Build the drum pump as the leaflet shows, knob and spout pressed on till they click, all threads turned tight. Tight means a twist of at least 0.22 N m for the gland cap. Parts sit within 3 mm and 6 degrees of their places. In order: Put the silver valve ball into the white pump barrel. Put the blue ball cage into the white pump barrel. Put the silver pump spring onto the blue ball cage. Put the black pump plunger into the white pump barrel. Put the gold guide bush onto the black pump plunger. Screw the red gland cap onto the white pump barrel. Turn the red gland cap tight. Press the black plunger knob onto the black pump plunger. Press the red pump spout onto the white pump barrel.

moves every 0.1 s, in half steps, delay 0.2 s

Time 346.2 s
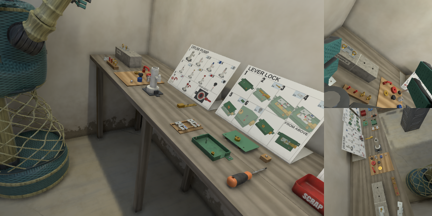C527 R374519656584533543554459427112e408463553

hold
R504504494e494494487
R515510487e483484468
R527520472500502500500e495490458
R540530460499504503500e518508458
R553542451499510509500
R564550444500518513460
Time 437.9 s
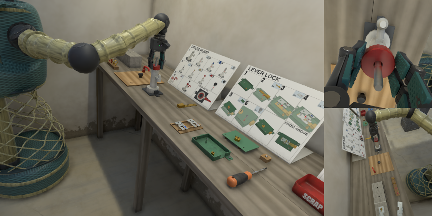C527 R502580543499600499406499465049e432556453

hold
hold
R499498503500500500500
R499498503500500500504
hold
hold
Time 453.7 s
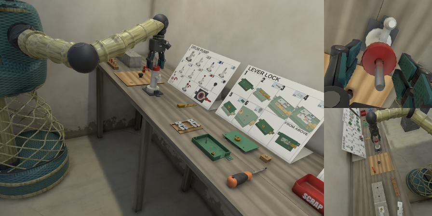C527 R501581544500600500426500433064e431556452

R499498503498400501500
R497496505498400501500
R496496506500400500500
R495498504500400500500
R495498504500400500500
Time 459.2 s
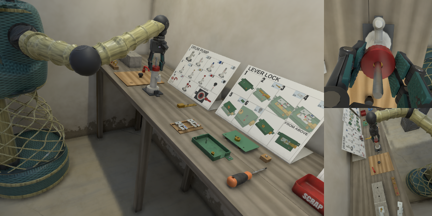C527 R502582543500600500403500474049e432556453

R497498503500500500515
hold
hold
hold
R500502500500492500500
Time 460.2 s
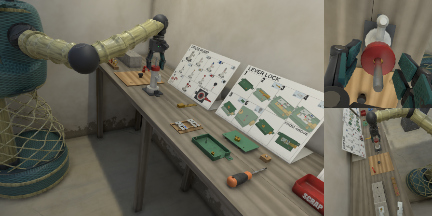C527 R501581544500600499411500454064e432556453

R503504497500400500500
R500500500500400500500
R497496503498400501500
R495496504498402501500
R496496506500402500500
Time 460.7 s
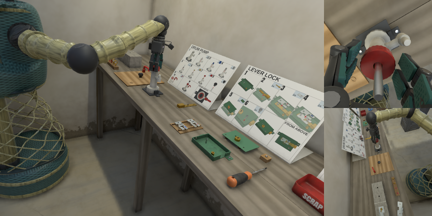C527 R502582543500600500484500401064e431556452

R496496506500400500500
R495496504500400500500
R497498503500404500500
R497500503500418500500e499512496
R498500501500436500500
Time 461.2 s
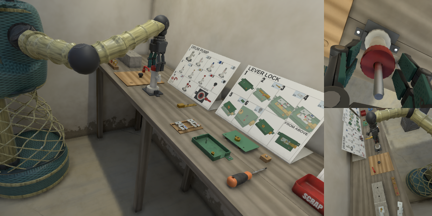C527 R502582543500600500572500430064e431556453

R499502498498464501500
R500500500500490500479
hold
hold
hold
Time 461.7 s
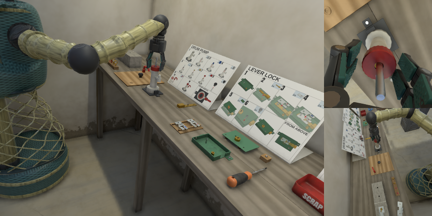C527 R501582544500600500596500472058e432557453

R496502499500504500500
R496502499500514500492
R496502499500526500500
R496502501500530500500
R496502501500530500500
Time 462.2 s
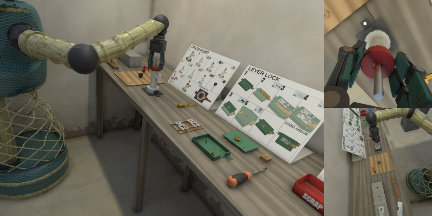C527 R502582544500600500594499465050e431557452

R496502499500532500500
R496502499500532500500
R496502499500532500500
R496502499500532500500
R496502501500530500500
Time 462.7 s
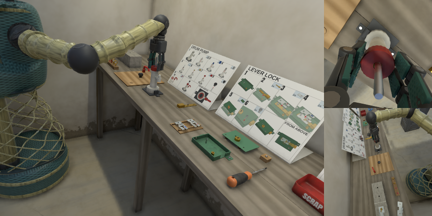C527 R502582544500600500580500440050e431557452

R496502501500530500500
R496502501500532500500
R496504499500532500500
R494504500500532500500
R494504502500532500500
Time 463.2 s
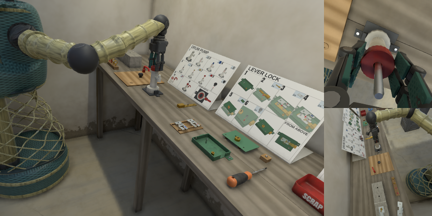C527 R502582544501600500557500418050e431557452

R494504502501530502500
R494504502501530502500
R494504502501532502500
R494504502500532500500
R494504502500530500500
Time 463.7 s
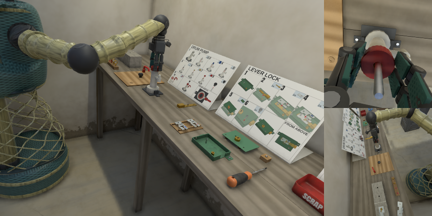C527 R502582544501600500534500406050e431556452

R494504502501530502500
R494504502501532502500
R494504502500532500500
R494504502500532500500
R494504502500532500500
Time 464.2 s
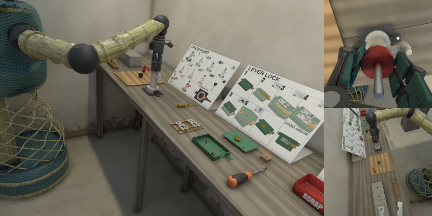C527 R502582543500600500505500400050e431556452

R495504504501530502500
R495504504501530502500
R495504504500532500500
R495504504500532500500
R495504504500530500500
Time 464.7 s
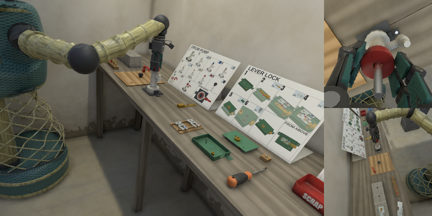C527 R502582543500600500476500403050e431556453

R495504504500530500500
R495504504500532500500
R495504504500532500500
R495504504500532500500
R495504504500530500500
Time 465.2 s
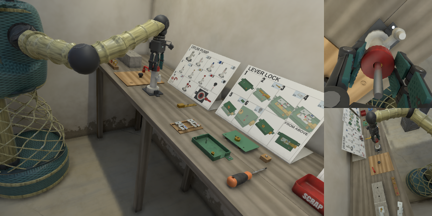C527 R502582543500600499449500414050e431556453

R495504504500530500500
R495504504500528500500
R495504504500518500500
hold
hold
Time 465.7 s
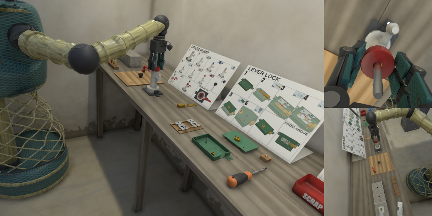C527 R502582543500600499429499430050e432556453

R496504506500512500500
R496504506500526500500
R496504506500530500500
R496504506502530499500
R496504506502530499500
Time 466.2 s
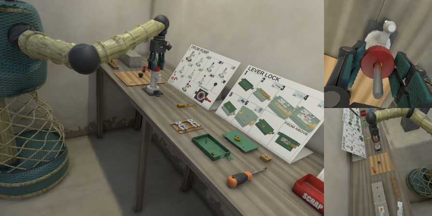C527 R502582543500600499420499440050e432555453

R496504506500530500500
R496504506499530498500
R496504506499530498500
R497504505500530500500
R497504505502530499500
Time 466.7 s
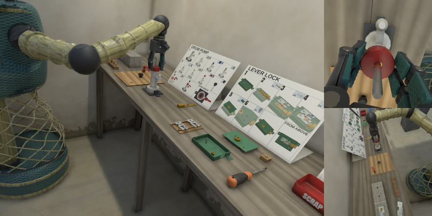C527 R502582543500600499406500465050e432555453

R497504505502530499500
R497504505500530500500
R497504505500530500500
R497504505500530500500e499512496
R497504505500532500500
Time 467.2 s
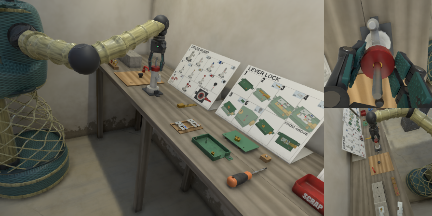C527 R502582543500600499400500494050e431555453

R497504505502530499500
R498500501500490500500
hold
hold
R497500499500498500504
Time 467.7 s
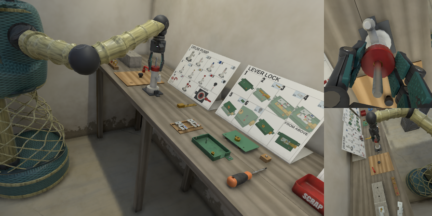C527 R502582544500600500400500501049e432556453

hold
R497500499498500501515
hold
R500502500
hold
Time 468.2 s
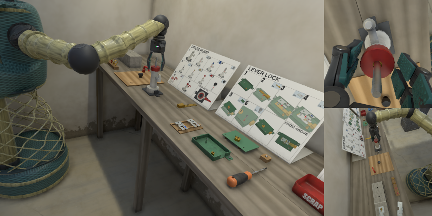C527 R501582543500600499400500500065e432556453

R500500500500488500500
R499500498500462500500
R501500497501436502500
R502500499501414502500
R500500500500404500500
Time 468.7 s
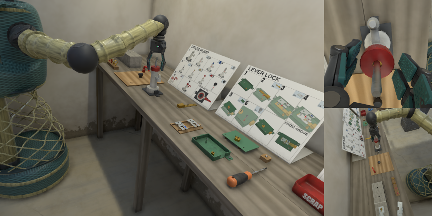C527 R501582543500600499402500480064e431556452

R498500501500402500500
R496498501501400502500
R497498503501400502500
R497498503500402500500
R497498503500402500500
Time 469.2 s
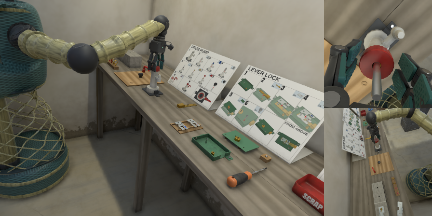C527 R502582543499600500457499410064e431556452

R497498503500400500500
R497498503500400500500
R498498501498402501500
R498498501498408501500
R499498503500422500500
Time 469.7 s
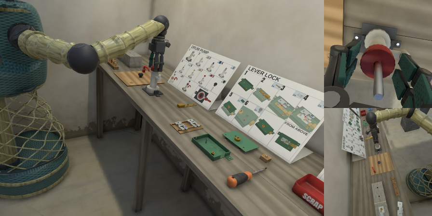C527 R501582543500600499550500413064e431556452

R499500503500444500500
R498500501500474500500
R500500500500494500479
hold
hold
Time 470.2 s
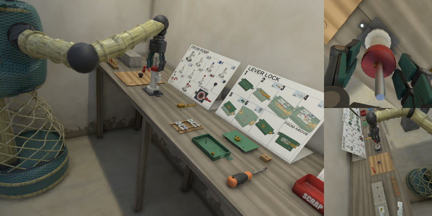C527 R501582543500600499586499450064e431556452

hold
R497500499501506502500
R498500501500518500493
R498500501500528500504
R498500501500532500500
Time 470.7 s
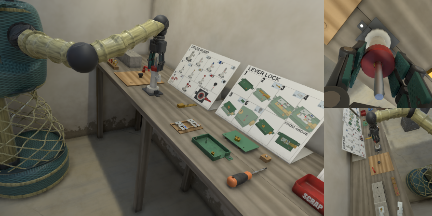C527 R502582543500600499585499447049e431556452

R498498501500490500500
hold
hold
hold
hold
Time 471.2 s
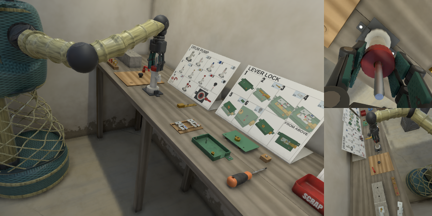C527 R502582543500600499582500443049e431556452

R498498501500510500500
R498498501500524500500
R498498501500534500500
R498498501500490500500
hold
hold
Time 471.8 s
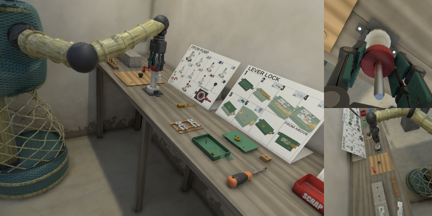C527 R502582543500600499574500433050e431556452

hold
hold
R498498501500512500500
R498498501500526500500
R498498501500500500500
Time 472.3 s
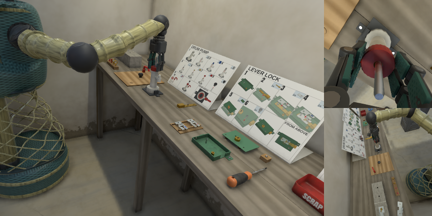C527 R502582543500600499580500440049e431556452

R498498501500486500500
hold
hold
hold
R498498501500510500500
R498498501500524500500
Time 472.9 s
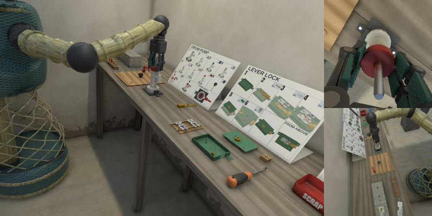C527 R502582543500600500578500438049e431556452

R498498501500500500500
hold
hold
hold
hold
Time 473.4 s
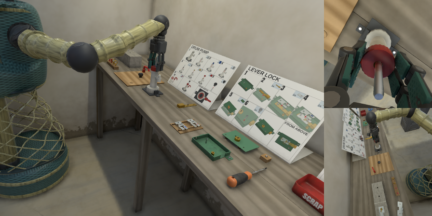C527 R502582543499600500577500436049e431556452

R498498501500500500500
R498498501500512500500
R498498501500524500500
R498498501500496500500
hold
hold
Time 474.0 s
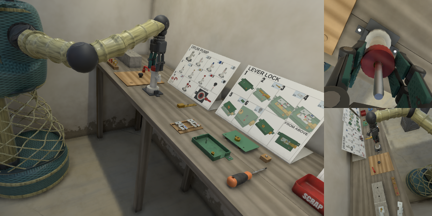C527 R502582543499600500573500431050e431556452

hold
hold
R498498501500516500500
R498498501500534500500
R498498501500544500500
R498498501500542500500
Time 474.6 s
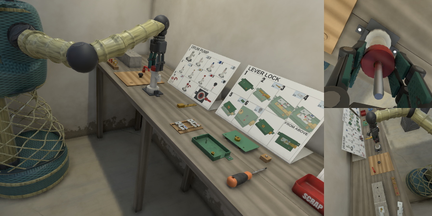C527 R502582543499600500571501430050e431556452

R498498501499528498490
hold
hold
R498500501498504501504
hold
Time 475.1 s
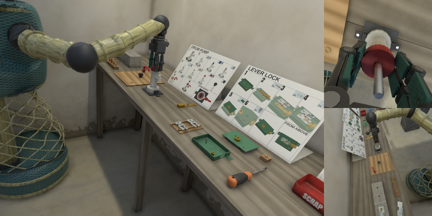C527 R502582543500600500554501416049e431556452

hold
R498500501500504500515
hold
hold
hold
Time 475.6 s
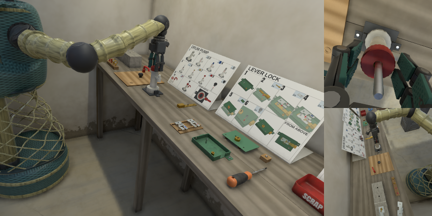C527 R501582543499600500553501415065e431556452

R499490503
R499474503
R497454503
R494434506499500498500
R490422516501500496500
R486424530502502493500
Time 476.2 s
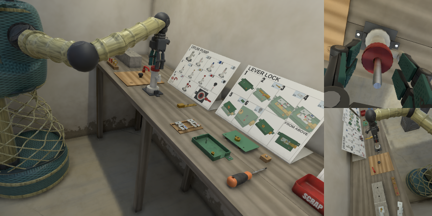C527 R502577543499600500552501415064e431554453

R481442546505502490500
R474464561507500489500
R467488574506502487487
R465512587508504485500
R465534591510502484500
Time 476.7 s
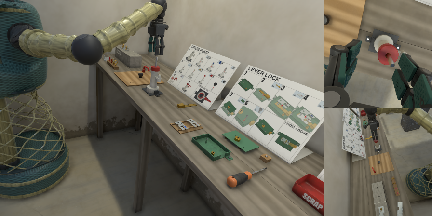C527 R498561552506600504552500414064e434547457

R467552586510502484500
R469564579510502484500e509514508
R475572573512502486500e509516510
R477580566512502486500e510516511
R475580565512502484500e510514511
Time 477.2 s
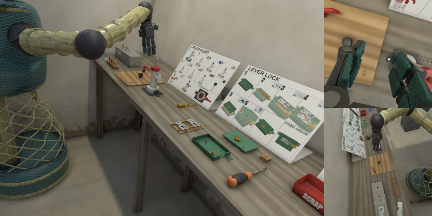C527 R488570577522597510549498413051e437545462

R476580561510502484500
R480578549508502487500
R486572534507502489500
R492562520
R495546510
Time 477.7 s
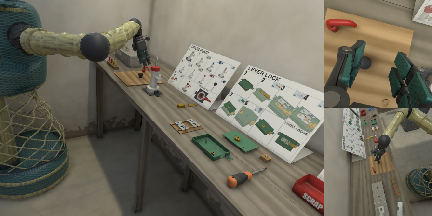C527 R482594594536592518547499412051e440548466

R497530505
R499516503
R500506500
hold
hold
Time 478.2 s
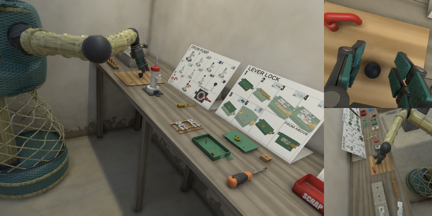C527 R481603597537591519546500411051e441550467

hold
R498500501499500498500
hold
R494502500
R492506501
R494508500
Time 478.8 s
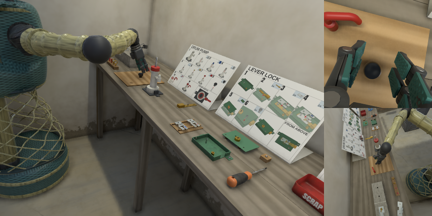C527 R481603597538591519547499411051e441550467

R496510501
R498510501
R500508500502500499500
R500508500
R498510501
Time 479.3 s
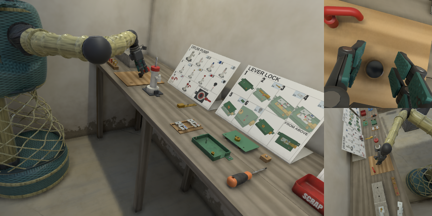C527 R480606596538591519546499411051e441550467

R498510501
R498510501
R498510501
R498508501
hold
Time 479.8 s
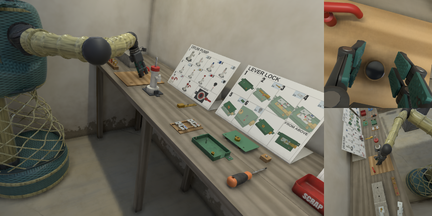C527 R480609596538590520546500411051e441551466

hold
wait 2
R500500500
R502500499
R502500499
hold
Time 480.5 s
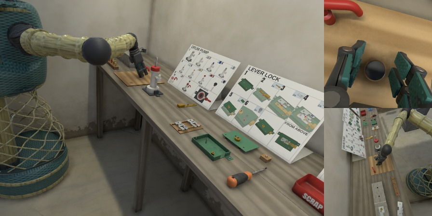C527 R480610596538590520546500411051e441551466

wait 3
R499500503
R499498503500500500467
R498498501
hold
hold
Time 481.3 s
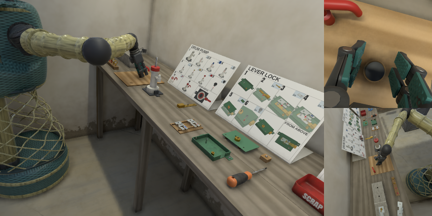C527 R480610596538590520546500411051e441551466

R498498501
R498486501
R501470497
R503450491
R507436483498502501500
